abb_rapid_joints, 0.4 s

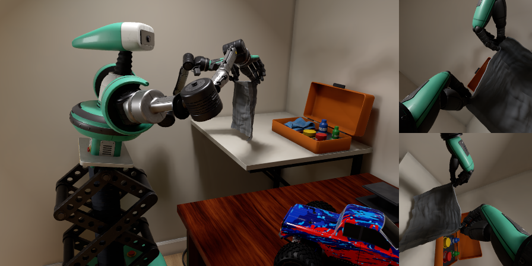R joints 123 62 -84 111 89 -51 -11, 568 -138 288, 58 -1 -82, 43 85 30, 0, tips 16 47 124, 21 60 125, 4 47 126, -12 47 122, -27 49 109. L joints 61 11 -29 124 6 -86 12, 568 40 276, 71 -1 -71, -65 38 -66, 0, tips 14 -39 126, 21 -51 126, 4 -52 126, -13 -47 122, -27 -49 109. Torso joints 189. Base. Camera -102 -1298 498, 33 89 -31, 94 -35 1
T_ROB_R: MoveAbsJ [123.2,61.6,-84.2,111.3,88.7,-50.6,-11.4], vmax, fine, tool0;
T_ROB_R: g_MoveTo 0.0;
T_ROB_R: Set_thumb [16.2,47.3,124.4];
T_ROB_R: Set_index [20.7,60.0,125.2];
T_ROB_R: Set_middle [4.4,47.1,125.6];
T_ROB_R: Set_ring [-12.4,46.9,121.6];
T_ROB_R: Set_little [-27.2,48.8,109.0];
T_ROB_L: MoveAbsJ [60.6,11.2,-29.2,124.4,5.7,-85.7,12.3], vmax, fine, tool0;
T_ROB_L: g_MoveTo 0.0;
T_ROB_L: Set_thumb [13.8,-39.1,125.5];
T_ROB_L: Set_index [21.1,-50.9,125.8];
T_ROB_L: Set_middle [3.6,-52.0,126.0];
T_ROB_L: Set_ring [-12.8,-46.8,122.1];
T_ROB_L: Set_little [-27.2,-48.8,109.2];
Set_torso [189.1];
Set_base [0.0,0.0,0.0];

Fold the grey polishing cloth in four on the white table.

T_ROB_R: MoveAbsJ [121.7,64.8,-83.7,115.2,92.2,-50.9,-18.3], vmax, fine, tool0;
T_ROB_R: g_MoveTo 0.3;
T_ROB_R: Set_thumb [15.8,55.5,121.5];
T_ROB_R: Set_index [20.3,55.6,124.3];
T_ROB_R: Set_middle [4.6,43.6,123.8];
T_ROB_R: Set_ring [-12.4,46.8,121.6];
T_ROB_R: Set_little [-27.2,48.7,109.0];
T_ROB_L: MoveAbsJ [59.0,12.5,-30.0,128.1,5.8,-87.4,13.1], vmax, fine, tool0;
T_ROB_L: Set_thumb [16.2,-54.0,120.8];
T_ROB_L: Set_index [20.8,-42.7,123.0];
T_ROB_L: Set_middle [4.2,-47.6,123.7];
T_ROB_L: Set_ring [-12.8,-47.6,122.0];
T_ROB_L: Set_little [-27.1,-48.7,109.2];
Set_base [-0.1,0.0,0.0];
